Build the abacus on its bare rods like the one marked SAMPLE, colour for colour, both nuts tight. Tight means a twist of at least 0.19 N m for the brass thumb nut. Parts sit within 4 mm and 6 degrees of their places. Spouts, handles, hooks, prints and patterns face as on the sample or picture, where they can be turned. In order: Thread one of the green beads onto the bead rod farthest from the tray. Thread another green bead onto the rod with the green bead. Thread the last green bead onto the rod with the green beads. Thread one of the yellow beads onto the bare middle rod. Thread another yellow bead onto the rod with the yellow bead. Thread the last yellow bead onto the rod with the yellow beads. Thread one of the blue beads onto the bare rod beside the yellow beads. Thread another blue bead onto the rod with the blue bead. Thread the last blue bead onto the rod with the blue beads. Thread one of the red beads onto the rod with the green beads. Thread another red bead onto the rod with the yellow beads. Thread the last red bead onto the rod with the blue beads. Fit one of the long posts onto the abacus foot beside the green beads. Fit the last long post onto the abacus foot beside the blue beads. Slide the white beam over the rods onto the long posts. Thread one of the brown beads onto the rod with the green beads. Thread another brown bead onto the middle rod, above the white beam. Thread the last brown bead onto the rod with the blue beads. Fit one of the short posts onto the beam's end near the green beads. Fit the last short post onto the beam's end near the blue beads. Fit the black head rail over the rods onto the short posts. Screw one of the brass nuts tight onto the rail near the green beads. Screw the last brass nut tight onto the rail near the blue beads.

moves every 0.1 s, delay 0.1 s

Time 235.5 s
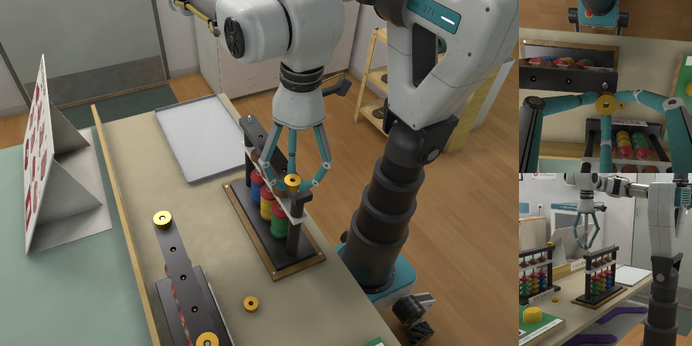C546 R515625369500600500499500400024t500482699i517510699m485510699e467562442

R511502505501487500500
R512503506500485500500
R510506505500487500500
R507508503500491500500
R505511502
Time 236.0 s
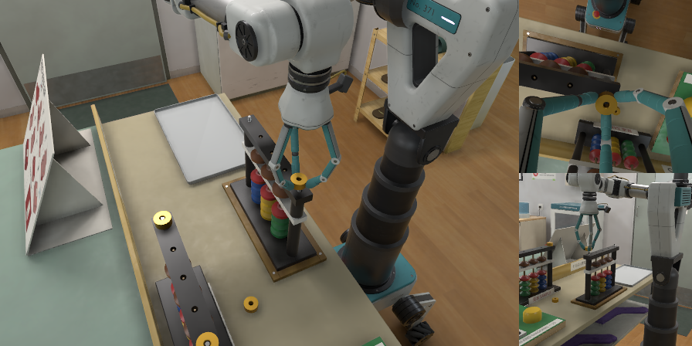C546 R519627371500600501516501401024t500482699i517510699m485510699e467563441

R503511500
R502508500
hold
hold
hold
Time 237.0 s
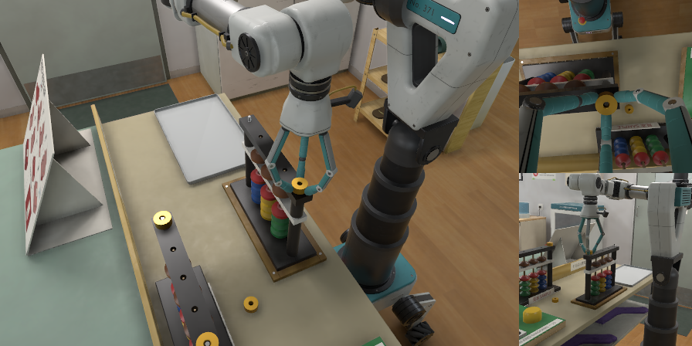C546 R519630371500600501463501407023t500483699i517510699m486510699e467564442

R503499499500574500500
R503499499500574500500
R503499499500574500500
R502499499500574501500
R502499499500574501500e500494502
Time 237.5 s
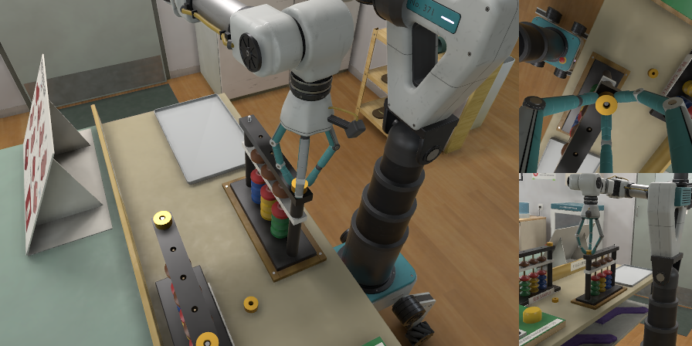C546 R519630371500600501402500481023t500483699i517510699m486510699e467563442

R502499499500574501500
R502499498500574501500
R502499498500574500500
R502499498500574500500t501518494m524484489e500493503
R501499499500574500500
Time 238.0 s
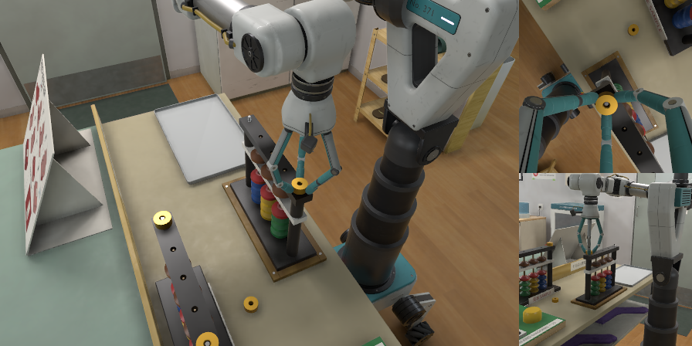C546 R520630371500600501432500573023t500483699i517510699m486510699e467560442

R501499499500574501500
R501499499501574501500
R501499499501574501500
R501499499500574501500
R501499499500575501500e500490504
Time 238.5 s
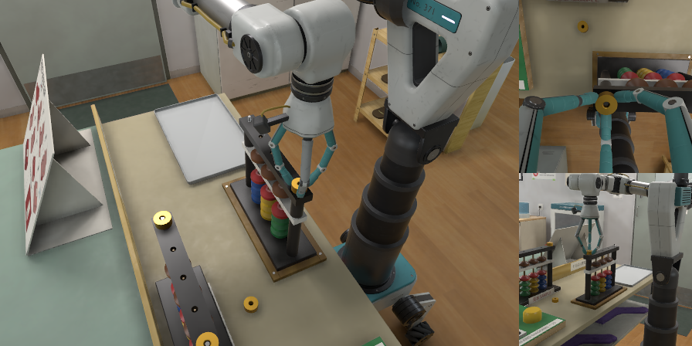C546 R520630371500600501526499597023t500483699i517510699m486509699e468557441

R501499500500575501500
R501499500500574500500
R502499500500574500500
R502499500500574500500
R502499500501574501500
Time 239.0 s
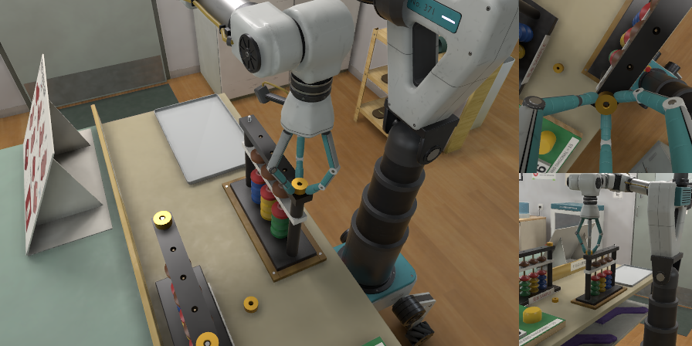C546 R519630371500600500596500529023t500482699i516510699m486509699e468553442

R502499500501574501500
R502499500500574501500e502488502
R502499500500571501500
R502499500500552500500t501519494i475487490m524486490
R502499500500530500500t501518494i475486490
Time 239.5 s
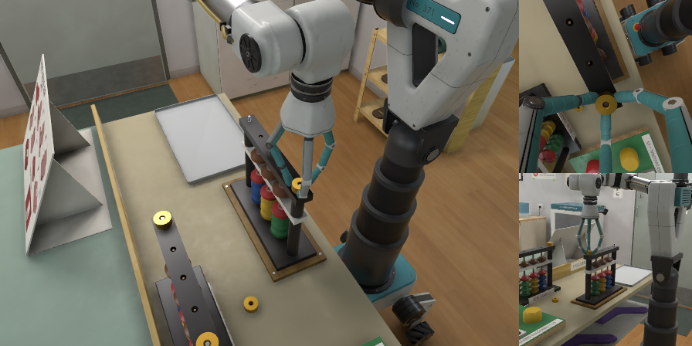C546 R519630371500600501579501439023t500482699i516510699m485509699e469549442

Rt501519494
Rt501519494
Rt501518494
Rt501519494
Rt501509497i487493495m512493495
Rt500499500i500500501m500500501
R502499499i501500500m499500500
Rt500499500i501501500m499501500
R502499499500487500500t500499499i501501499m499501499
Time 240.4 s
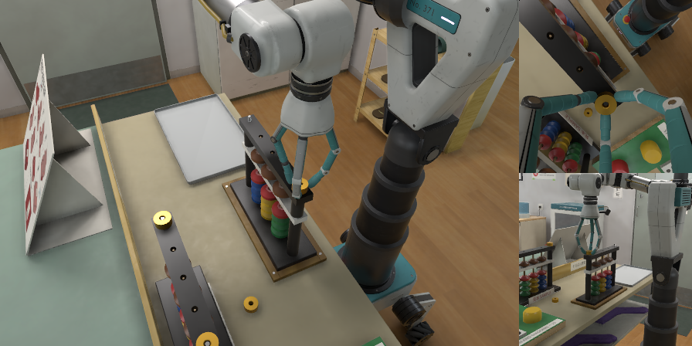C546 R519630371500600501572500431027t500480699i518510699m483510700e469549442

R502499499500466500500t500498500i502501500m498501500
R501499499500445500500t500493500i506503500m494504500
R501499500500432500500i505502500
R501500499500427499500
R502500500500426499500e499509501
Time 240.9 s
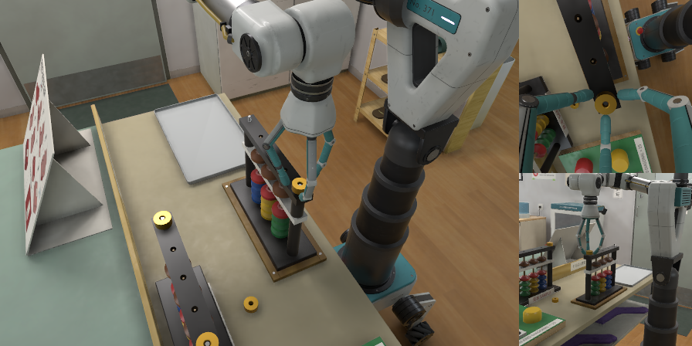C546 R519630371500600501598500480041t500473699i523513699m478513699e468552442

R502499500500425500500m499500500
R502499499500425500500
R502499499500425500500
R501499499500425500500
R501499500500425499500
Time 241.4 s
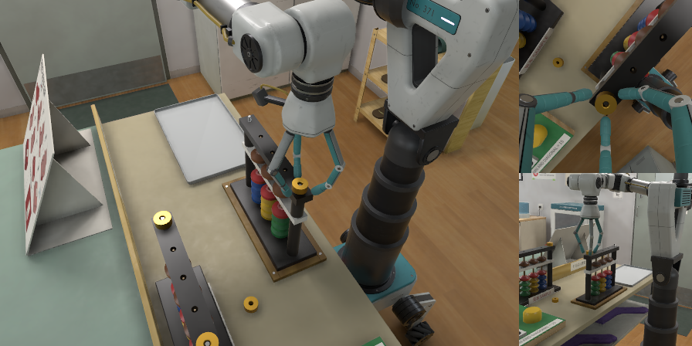C546 R520630371500600501568499573042t500472699i523513699m476514699e468555442

R501499500500425499500
R501500500500425499500
R501499499500425500500e499507501
R501499499500425500500
R502499499500425500500
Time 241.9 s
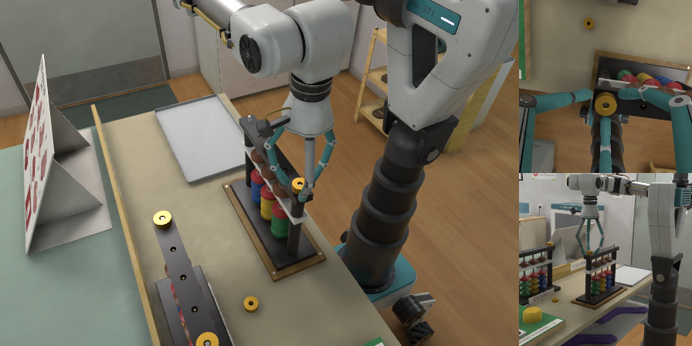C546 R519630371500600501473499596042t500472699i523513699m476514699e468559441

R502499500500425499500
R501499500500425499500e499506503
R501499500500425499500
R501499499500425499500
R502500499500425499500
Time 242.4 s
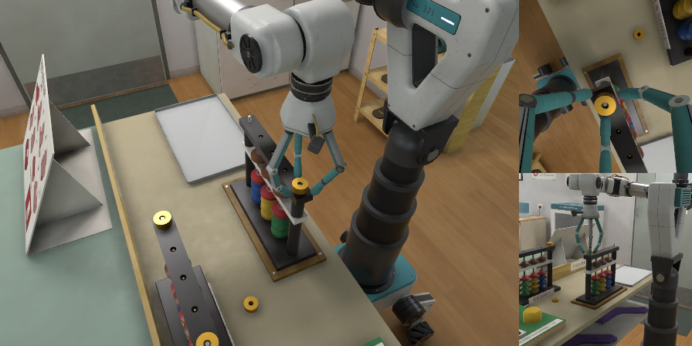C546 R519630371500600501404500527042t500472699i523513699m476514699e467561441

R502500499500425500500
R501499500500425500500
R502499500500425500500e499504502
R502499500500425499500
R501499499500425499500
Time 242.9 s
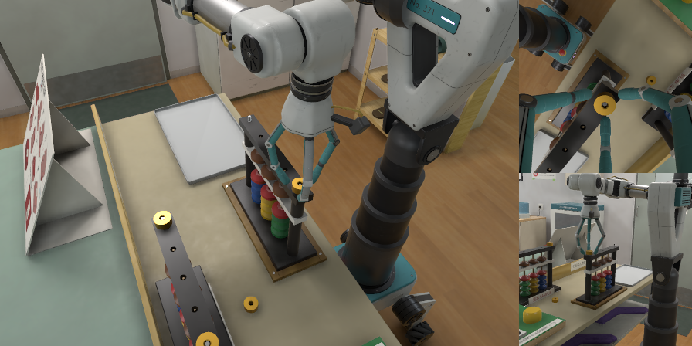C546 R519630371500600501427500432042t500472699i523513699m476514699e467564441

R501499499500425499500
R501499499500425500500
R502500500500437500500
R502499500500459500500
hold
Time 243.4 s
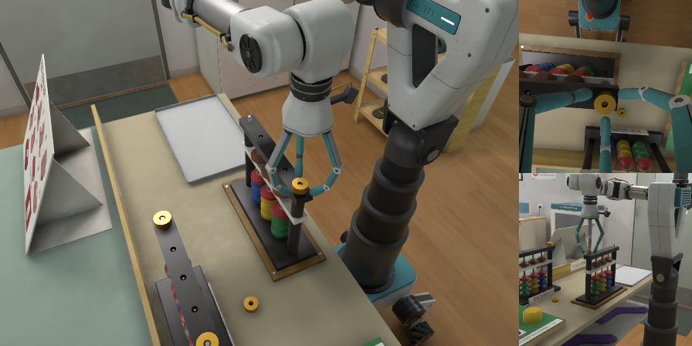C546 R519630371500600501515501401042t500472699i523513699m476514699e467566441

R501499499500493500500
hold
hold
hold
R502499500t500502500i498499500m502499500
R503499500500503500500t500504500i497498500m504498500
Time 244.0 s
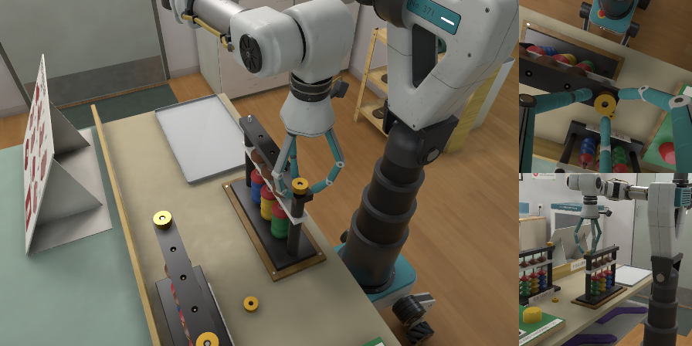C546 R519630371500600501526501403041t500473699i523513699m477513699e467566441

R503499500500522500500i497498500m504498500e500496502
R502499500500545501500t500504500i497498500m504498500
R502499500500563501500t500504500i497498500m503498500
R501500500500571501500t500499500i500501500m500499500
R501500500500574500500t500504499i494497499m506496498
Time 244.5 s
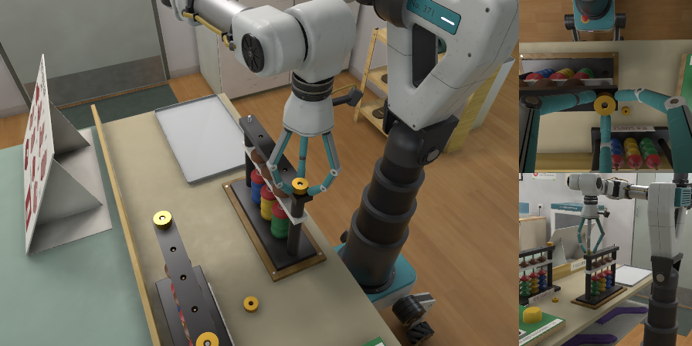C546 R520630371500600500470500405030t500478699i519510699m482511699e467564441

R501500500500575500500t500512496i485492495m516491494
R502499500500575500500t500519494i477487491m524486491
R502499500500575501500m522485491e500494502
R502499499500575501500m521484491
R502499499500575501500i478489491
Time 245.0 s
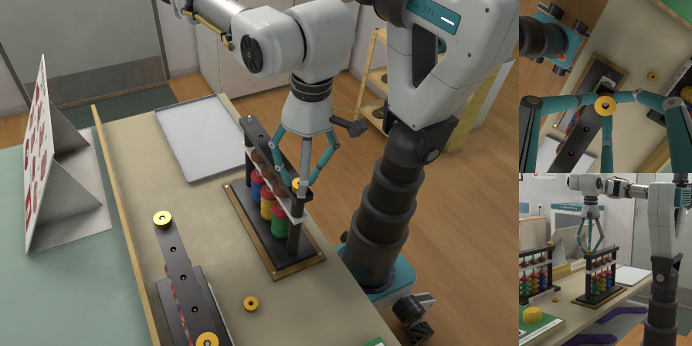C546 R520630371500600501403500476023t500482698i516509698m486511698e467563441

R502499499500575500500m520483491
R502499500500575500500e500492504
R502499500500575500500
R502499500500575501500
R502499500500575501500
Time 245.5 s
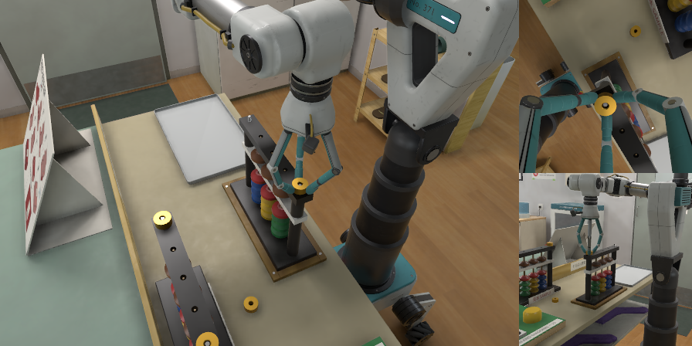C546 R519630371500600501429500570023t500482698i515509698m485511698e467560442

R502499499500575501500
R502499499500575501500
R502499499500575500500
R502499499500575500500i478490492m520482491
R502499499500575500500e500490502
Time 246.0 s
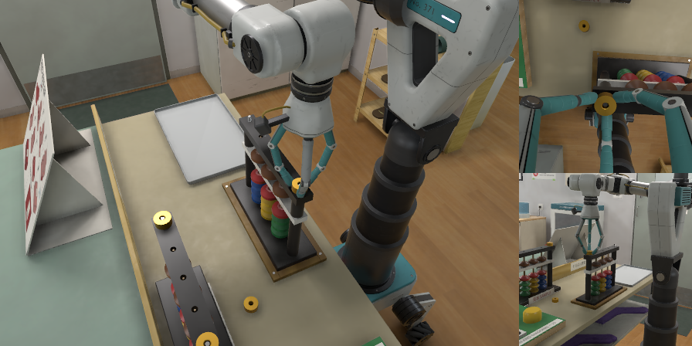C546 R519630371500600501523499597023t500482698i515509698m485511698e468558442

R502499499500575501500
R502499499501575501500
R502499499500575501500
R502499499500576501500
R502499499500576501500
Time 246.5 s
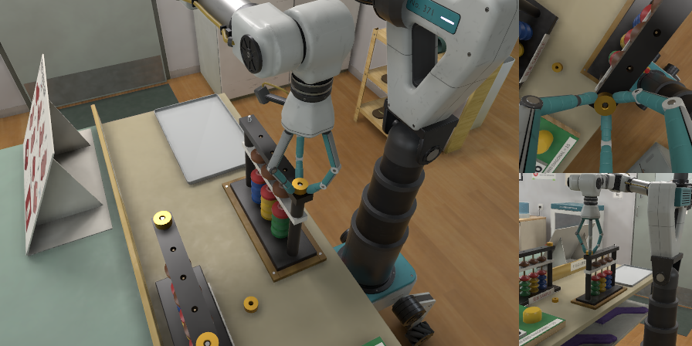C546 R520630371500600501595500531023t500482698i515509698m485510698e468554442

R502499499500575501500
R502499499500575500500
R501499499500571500500
R501499499500553500500
hold
